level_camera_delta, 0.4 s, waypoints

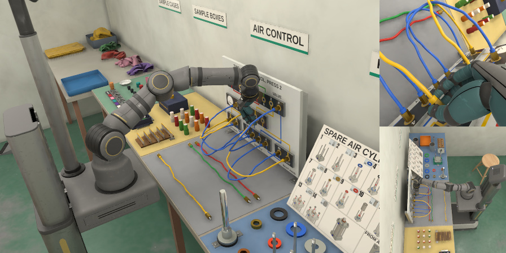R 161 698 1265, 37 91 -18, -46 35 82, 9, tips 13 30 104, 18 51 105, 3 51 105. Base. Camera 881, -6 48 88, 99 12 0

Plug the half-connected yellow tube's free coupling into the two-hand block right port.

R519508499499495502491t501512496i499492498m501496498 B500500500
